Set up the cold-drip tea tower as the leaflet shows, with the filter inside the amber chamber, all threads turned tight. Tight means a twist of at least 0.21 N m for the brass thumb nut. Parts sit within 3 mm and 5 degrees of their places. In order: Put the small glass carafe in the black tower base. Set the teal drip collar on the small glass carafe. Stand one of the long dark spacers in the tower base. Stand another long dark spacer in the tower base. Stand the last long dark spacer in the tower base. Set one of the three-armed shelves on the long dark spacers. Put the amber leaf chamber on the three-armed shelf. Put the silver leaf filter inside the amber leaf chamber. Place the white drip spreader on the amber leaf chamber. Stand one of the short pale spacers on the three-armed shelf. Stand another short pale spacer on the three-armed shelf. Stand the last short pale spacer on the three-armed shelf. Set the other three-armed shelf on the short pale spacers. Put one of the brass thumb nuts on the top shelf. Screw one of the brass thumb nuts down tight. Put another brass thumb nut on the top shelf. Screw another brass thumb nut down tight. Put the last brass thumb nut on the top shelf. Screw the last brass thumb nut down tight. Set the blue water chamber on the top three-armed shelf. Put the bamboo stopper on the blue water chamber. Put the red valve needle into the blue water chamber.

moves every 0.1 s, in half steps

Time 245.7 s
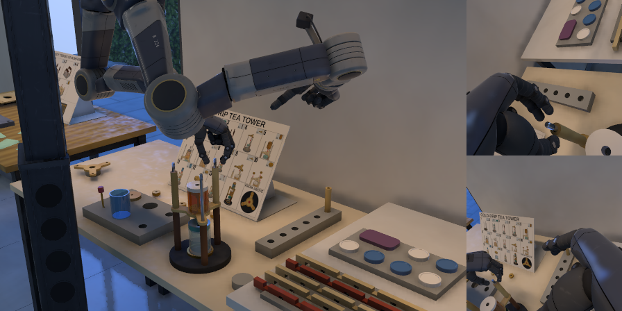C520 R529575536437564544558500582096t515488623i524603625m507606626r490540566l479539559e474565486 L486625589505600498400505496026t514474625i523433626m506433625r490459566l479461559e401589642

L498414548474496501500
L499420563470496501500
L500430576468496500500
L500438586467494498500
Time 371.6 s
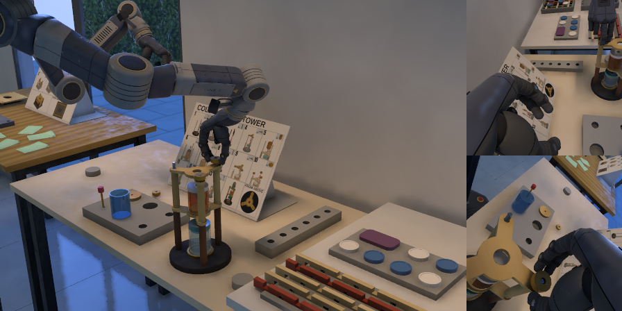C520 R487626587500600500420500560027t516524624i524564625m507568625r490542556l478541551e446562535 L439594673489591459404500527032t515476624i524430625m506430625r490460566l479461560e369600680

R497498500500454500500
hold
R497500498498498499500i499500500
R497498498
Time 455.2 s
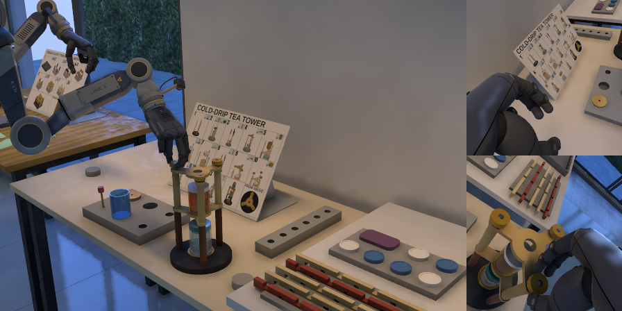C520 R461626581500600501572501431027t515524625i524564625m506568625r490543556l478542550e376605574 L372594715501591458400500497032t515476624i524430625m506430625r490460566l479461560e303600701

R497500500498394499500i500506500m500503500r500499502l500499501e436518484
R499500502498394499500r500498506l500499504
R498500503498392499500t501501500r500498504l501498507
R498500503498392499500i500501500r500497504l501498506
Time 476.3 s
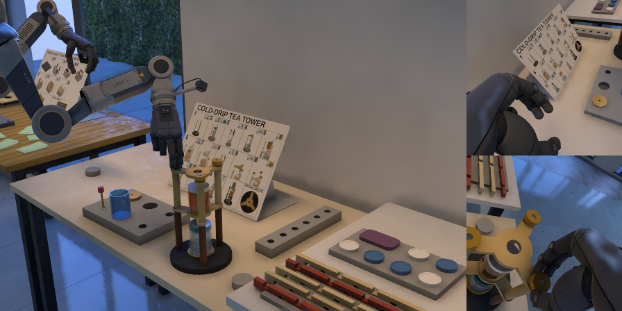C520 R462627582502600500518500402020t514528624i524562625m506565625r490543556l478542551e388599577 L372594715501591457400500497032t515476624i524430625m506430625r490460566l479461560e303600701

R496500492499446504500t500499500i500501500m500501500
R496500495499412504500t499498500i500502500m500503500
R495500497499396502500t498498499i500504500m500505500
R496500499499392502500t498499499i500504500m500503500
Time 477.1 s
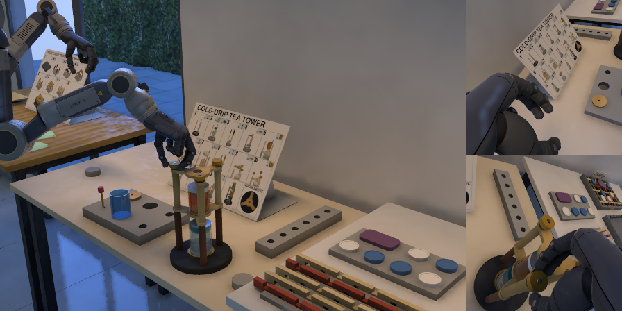C520 R461627582499600499600501506029t514524624i524567625m506569625r490543556l478542551e365606570 L372594715501590457400500497032t515476624i524430625m506430625r490460566l479461560e303600701

R497500500500392500500t501500500i500502500r500498506l501498505e522486452
R497500500501398498500i500502500r500500505l500498504
R497498498503434500500r500499503l501498504
R497498500r500500502l501498503
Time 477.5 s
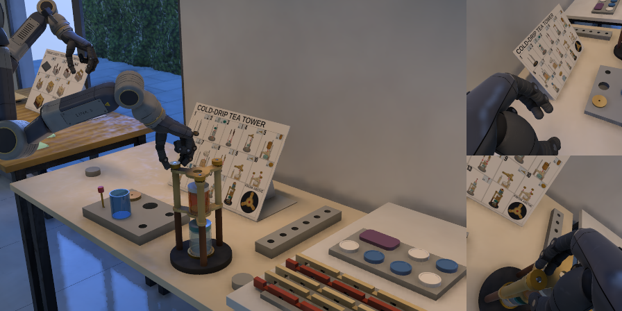C520 R462627582500600500580500560030t514524624i524569625m506569625r490541561l478539556e370603561 L372594715501591458400500497032t515476624i524430625m506430625r490460566l479461560e303600701

Rm500501501r500500502l501499503
Rr500500502
Rr500500502
Rr500500502l500500501
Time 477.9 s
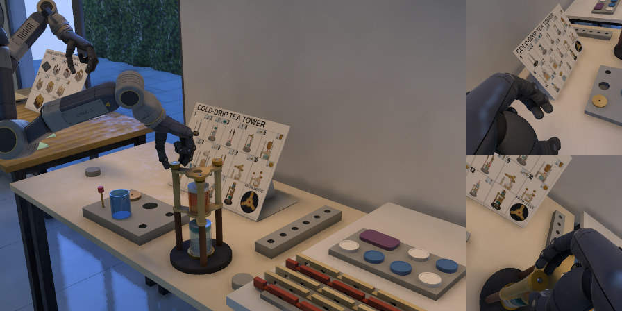C520 R461627582500600500580500560031t514524624i524569625m507570626r490541564l479539558e371603561 L372594715501591458400500497032t515476624i524430625m506430625r490460566l479461560e303600701

R498500499r500500502l500500501
hold
R498500499l500501501
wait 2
Rt501503501i500497501m500495500
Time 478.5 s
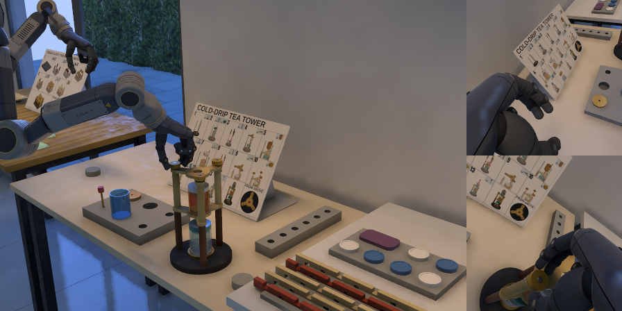C520 R461627582500600500580500560031t514524624i524569625m506570626r490541566l478539560e371603561 L372594715501591458400500497032t515476624i524430625m506430625r490460566l479461560e303600701

Rt501504501m500494500
Rt500504500i500496500
Rt500506500i500494500m500494500
R497498500t500506500i500494500m500494500
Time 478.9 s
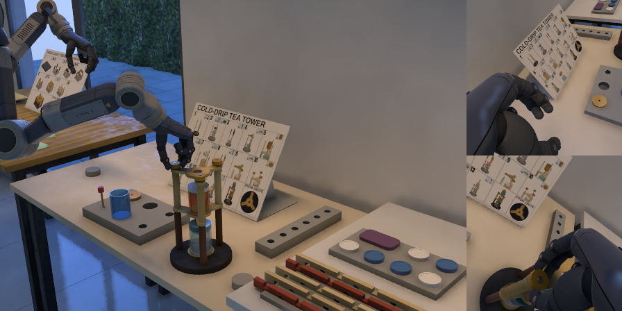C520 R461627582500600500580500560021t515528625i524565626m507563626r490541566l478539560e371603561 L372594715501591458400500497032t515476624i524430625m506430625r490460566l479461560e303600701

Rt500501500i500499500m500499500
Rt502516495i499493497m499493496r500500499l501500499
Rt504531487i497485494m499486492r500500497l501500497
Rt505541479i497479491m499480489
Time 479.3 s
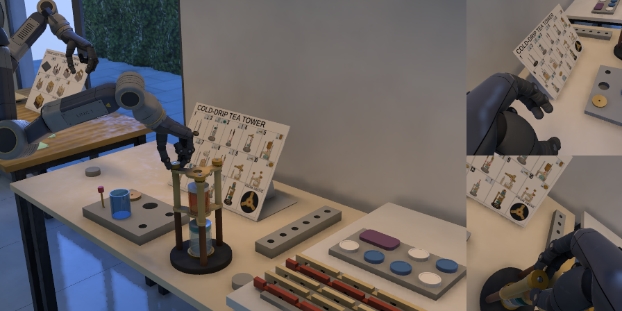C520 R461627582500600500580500560018t515530624i524564625m506562625r490541564l479539558e371603561 L372594715501591458400500497032t515476624i524430625m506430625r490460566l479461560e303600701

R496496502500510500500t506539480m499481490r500500497
R495496504500520500500t506539480i496478491m498480490r500500497l501500498
R492496504500524500500i495479492l501501498
R495496504498526499500t509538481r500500497l500500498
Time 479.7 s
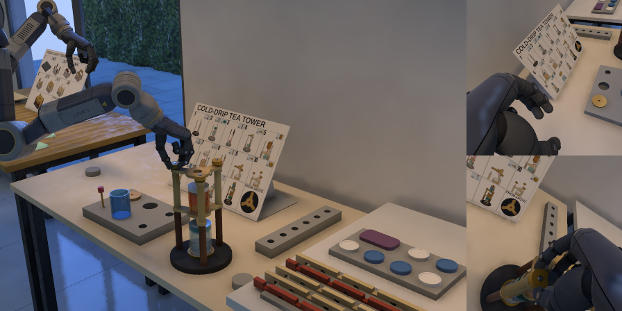C520 R461627582500600500588500548012t512533623i524565626m501555622r490541561l479540555e369604563 L372594715501591458400500497032t515476624i524430625m506430625r490460566l479461560e303600701

R498496503498534499500i497475490m504489495l500500498
R498496503501544498500m504491495r500501497l500500498
R497496505501548498500
R497496508500548500500i491476490r500501498l500501498
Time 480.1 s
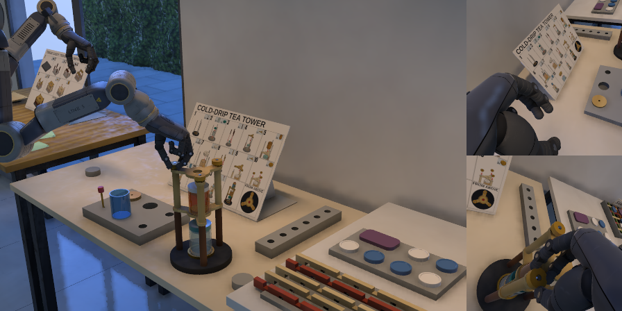C520 R461627581500600500598500517010t510534623i530562625m504556623r490541558l479540553e365606568 L372594714501591458400500497032t515476624i524430625m506430625r490460566l479461560e303600701

R497496508500550500500
R498496506500546500500t513535482m501488494r500501498
R499496504500528500500
Rt514536482i495474489l500501499
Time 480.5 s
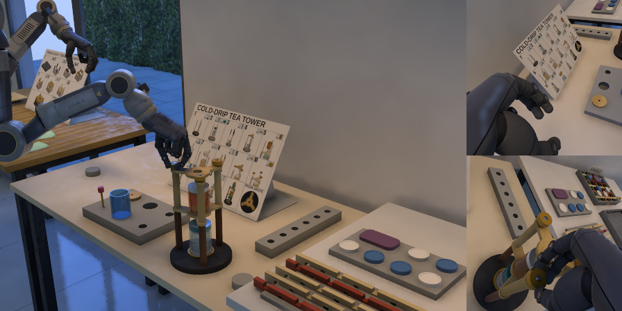C520 R461627581500600500600500491011t511533623i525564626m505556623r490542556l478541552e364607571 L372594715501591458400500497032t515476624i524430625m506430625r490460566l479461560e303600701

hold
Rt513537481i494474488m501490495r499501500
R499496509500502500500
R499496509501516498500t513537481i490474488
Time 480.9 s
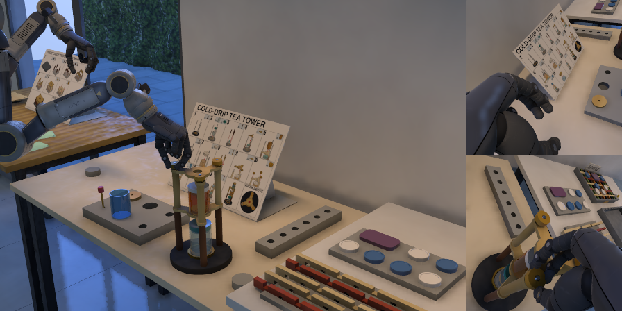C520 R461628581500600500599500488010t511534623i531562625m507556623r490543556l478542551e365607571 L372594714501591458400500497032t515476624i524430625m506430625r490460566l479461560e303600701

R497496510501528498500
R497496510500534500500t515537481i489474488e511496498
R500496510500536500500e518494496
R501496508501538498500e520496500
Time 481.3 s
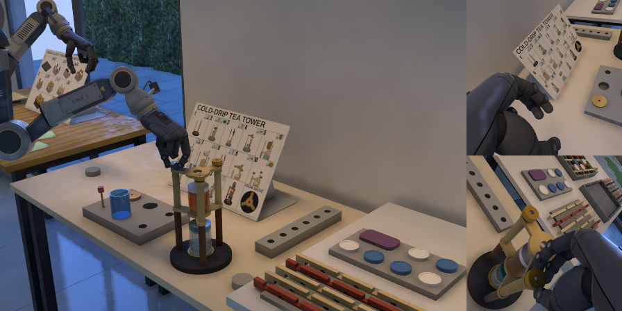C520 R460627581499600500593501463011t511533623i529563625m507556624r489543556l478542551e366607571 L372594715501591458400500497032t515476624i524430625m506430625r490460566l479461560e303600701

R500496507500534497500t516538480i491473487
R503496507500522497500
hold
Rm499492496
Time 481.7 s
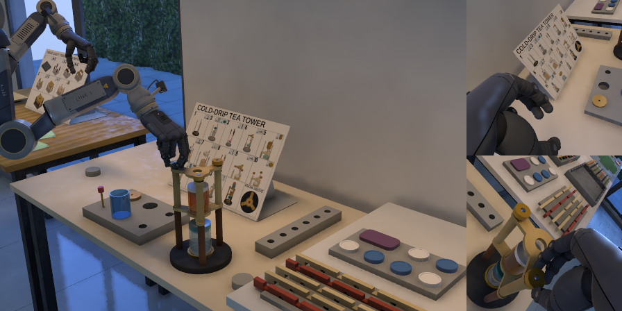C520 R460628582500600500587500451012t514532624i525565626m507554623r489543556l478542551e368606572 L372594715501591458400500497032t515476624i524430625m506430625r490460566l479461560e303600701

hold
hold
R504496501500484500500
R504496501500472500500
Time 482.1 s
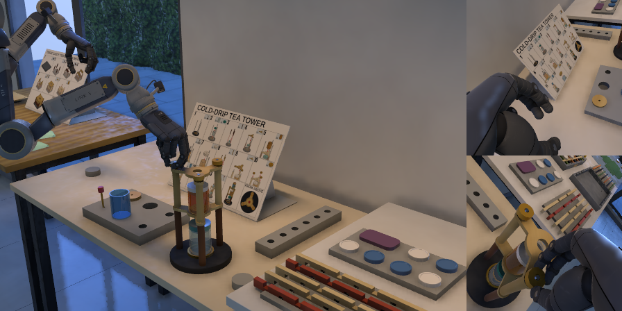C520 R460628582499600500591501458012t516532624i524565626m506554623r489543556l478542551e368606571 L372594715501591458400500497032t515476624i524430625m506430625r490460566l479461560e303600701

R504496501500480497500t513539479m500494497
hold
Ri496471487m500496498
Rt510539480
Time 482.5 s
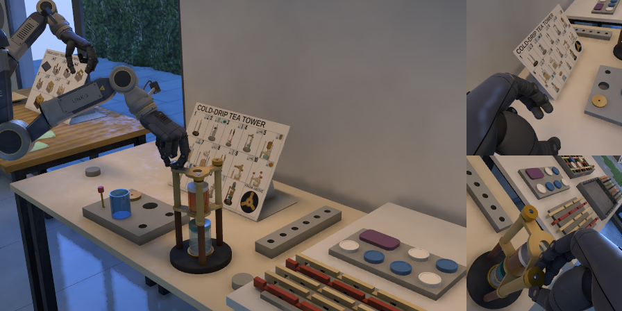C520 R460627582500600500593500463012t518532624i522566626m506553623r489543556l478542551e366607571 L372594715501591458400500497032t515476624i524430625m506430625r490460566l479461560e303600701

R500500500500500500500
hold
Rt506539480i499471488m500499499
hold
Rt504534484i499475490
Rt502515495i500489497
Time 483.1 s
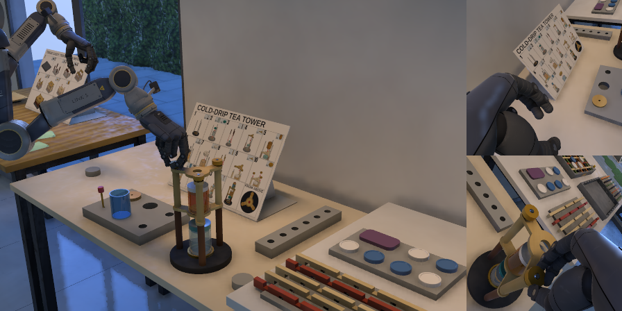C520 R460627582500600500593500464012t519532624i520566626m506552623r489543556l478542551e366607572 L372594715501591458400500497032t515476624i524430625m506430625r490460566l479461560e303600701

Rt500499500i499500500m501500500
Rt501498500i500501500m500502500
Rt501497500i499503500m500503500
Rt501497500i499504500m500505501
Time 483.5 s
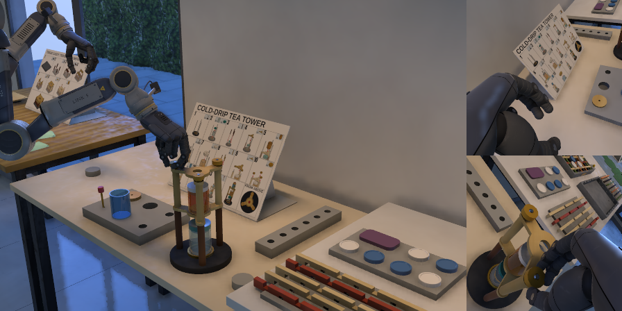C520 R460628582499600500593500463017t520528624i521569626m506553622r489543556l478542551e366607572 L372594715501591458400500497032t515476624i524430625m506430625r490460566l479461560e303600701

Rt498494500i501508499m500516502r500498503l500499503
Rt496494500i502508499m500519503r501497504
Rt496497500i503503499m500519502r500498506l501498506
Ri502497500m500506501
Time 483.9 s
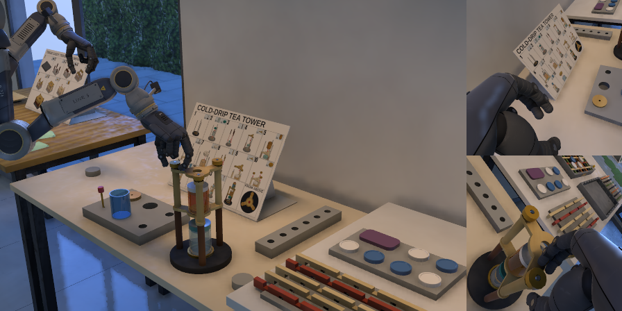C520 R460628582500600500593500463036t516523624i523576625m506573625r490540561l478540555e366607572 L372594715501591458400500497032t515476624i524430625m506430625r490460566l479461560e303600701

Rt499501500i501494500m500499500r500500503l500500503
Rt499501500r500500502l500500502
Rr500500502
Rr500500502
Rr500500502l501500501
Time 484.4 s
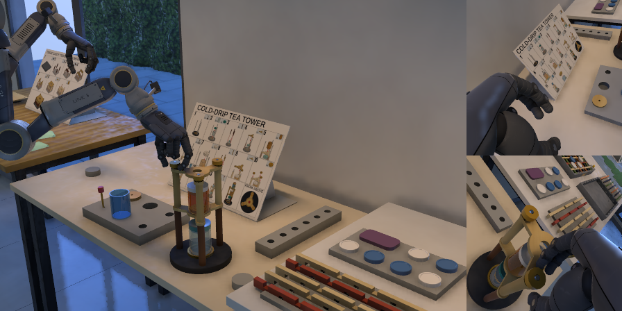C520 R460628582500600500593500463031t515524624i523570625m506570625r490540565l478539558e366607572 L372594715501591458400500497032t515476624i524430625m506430625r490460566l479461560e303600701

R499498504500496500500
R502496511500492500500
R503496510501488498500
R500496503501482498500
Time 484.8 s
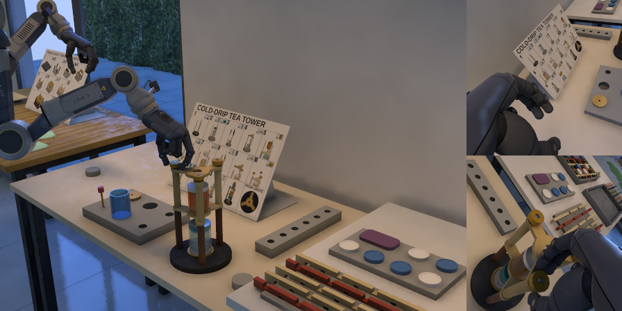C520 R461627584500600500595500470031t515524624i523570625m506570625r490540566l479540559e366607571 L372594715501591458400500497032t515476624i524430625m506430625r490460566l479461560e303600701

R497498500500456500500
R496500499500424500500
R497498498500406500500
R498498499500402500500
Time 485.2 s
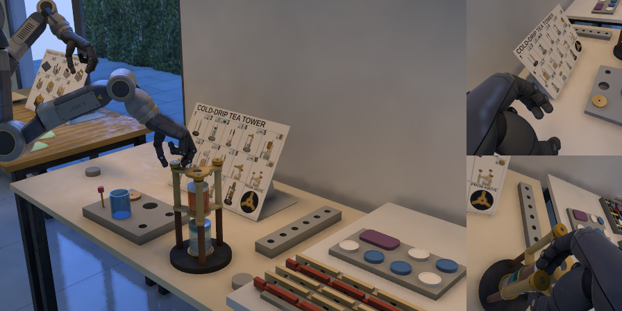C520 R461627584500600499596501527031t515524624i523570625m506570625r490540566l479540559e365607569 L372594715501591458400500497032t515476624i524430625m506430625r490460566l479461560e303600701

R498498499500400500500e539476445
R498498499500404500500
R498498499503434500500
hold
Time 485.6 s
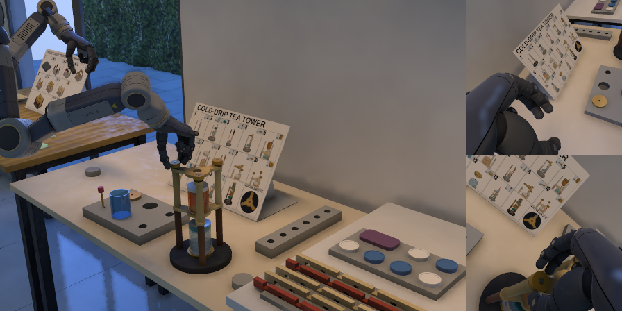C520 R461627584500600500566500575031t515524624i523570625m506570625r490540566l479540559e373601559 L372594715501591458400500497032t515476624i524430625m506430625r490460566l479461560e303600701

R496498499
R496496499500500500500
Rt500502500i500499500m500499500
Rt500504500i500496500m500496500
